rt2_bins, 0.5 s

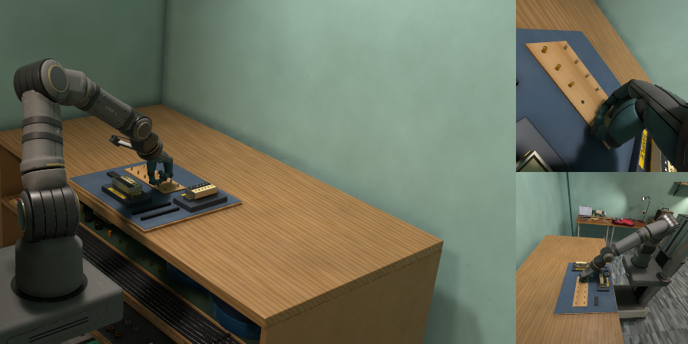R 494 230 20, 0 0 -100, 99 17 0, 0, tips 14 33 90, 16 45 92, 5 36 62. Base. Camera -618 -1243 843, 65 66 -38, 73 -67 10

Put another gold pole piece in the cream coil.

0 128 128 128 128 128 128 255 129 130 128 128 127 128 128 128 125 128 128 128
